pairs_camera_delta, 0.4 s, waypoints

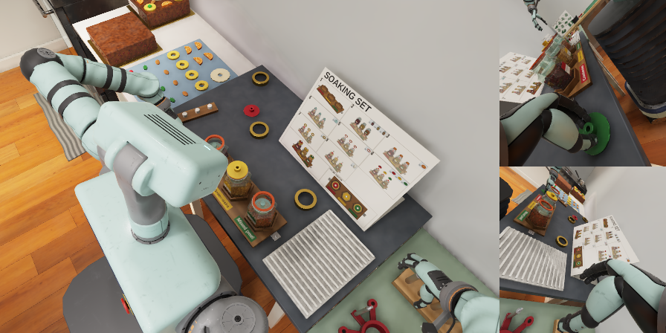R 345 252 669, -2 54 84, -9 -84 54, 67, tips 13 0 104, 20 79 106, 6 79 106. L -256 -104 1108, -3 54 84, -84 -47 27, 18, tips 13 -24 105, 20 -55 105, 5 -54 106. Base. Camera 1745, 2 -54 -84

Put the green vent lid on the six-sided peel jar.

R: position x=+0 y=+0 z=+0 grip=+1 thumb thumb_x=+0 thumb_y=+0 thumb_z=+0 index index_x=+0 index_y=+0 index_z=+0 middle middle_x=+0 middle_y=+1 middle_z=+0 | L: rotation rx=+0.1 ry=+0.8 rz=+0.4 grip=-18 thumb thumb_x=+1 thumb_y=-8 thumb_z=-2 index index_x=+0 index_y=+5 index_z=+0 middle middle_x=+0 middle_y=+6 middle_z=-1 | base forward=+0 left=-1 turn_left=+0.0
